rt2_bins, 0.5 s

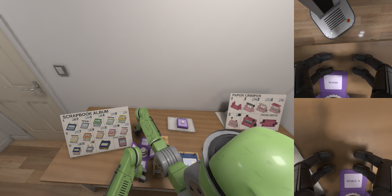R 543 -233 -1, 4 -3 -100, -58 -81 0, 47, tips 18 -31 131, 18 31 130, -18 31 130, -18 -30 130. L 307 -65 -1, -4 3 -100, 58 81 0, 46, tips 18 31 131, 18 -31 131, -18 -31 130, -18 30 130. Base. Camera 107 -40 764, 68 -36 -64, -46 -89 0

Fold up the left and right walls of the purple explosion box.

0 126 130 139 128 128 128 159 128 128 128 128 128 128 128 128 128 128 128 128 131 126 139 128 128 128 160 128 128 128 128 128 128 128 128 128 128 128 128 128 128 128
